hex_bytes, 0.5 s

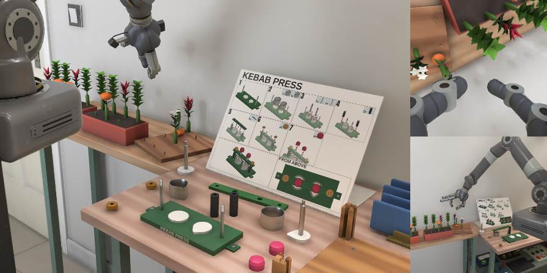R -168 333 1513, 3 84 54, -46 -47 76, 25, tips 0 -27 175, 30 121 160, 0 22 177, -30 120 161. Camera 583, 0 34 94, 100 -1 0

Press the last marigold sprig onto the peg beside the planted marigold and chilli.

73B71C8276DD778C70D138007FA80F8008087F880082580F80080E7F9
